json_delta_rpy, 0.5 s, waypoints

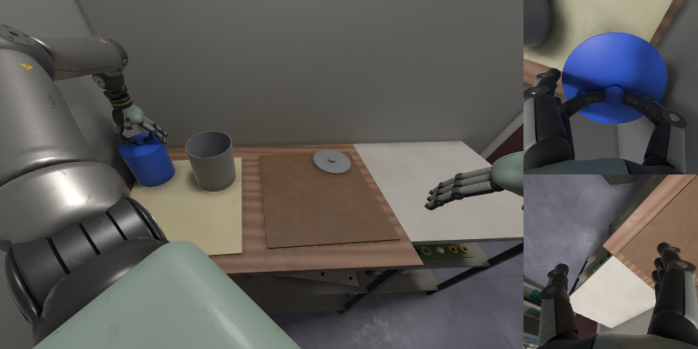R 544 -126 303, 0 0 -100, 0 100 0, 126, tips 0 -75 145, 23 74 147, 0 74 147, -23 74 147. L 299 801 178, 0 1 -100, -88 48 1, 22, tips 0 26 130, 23 -78 145, 0 -14 131, -23 -86 142. Base. Head 40 45. Camera 115 56 629, 54 45 -71, 64 -77 0

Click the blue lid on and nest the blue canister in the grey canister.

{"right": {"position": {"x": 0.4, "y": -0.4, "z": -0.4}, "rotation": {"roll": 0.1, "pitch": 0.1, "yaw": 0.0}, "thumb": {"thumb_x": 0.0, "thumb_y": 0.1, "thumb_z": 0.0}, "index": {"index_x": 0.0, "index_y": -0.1, "index_z": 0.0}, "middle": {"middle_x": 0.0, "middle_y": -0.1, "middle_z": 0.0}, "ring": {"ring_x": 0.0, "ring_y": -0.1, "ring_z": 0.0}}, "left": {"position": {"x": 1.5, "y": -0.8, "z": 7.1}, "rotation": {"roll": -0.3, "pitch": -0.2, "yaw": -0.1}, "grip": 0.06, "thumb": {"thumb_x": 0.0, "thumb_y": -19.5, "thumb_z": -11.1}, "index": {"index_x": 0.0, "index_y": 0.0, "index_z": 0.4}, "middle": {"middle_x": 0.0, "middle_y": 24.6, "middle_z": -18.4}, "ring": {"ring_x": 0.0, "ring_y": -0.1, "ring_z": -0.1}}, "head": {"pan": -0.2, "tilt": 0.0}}
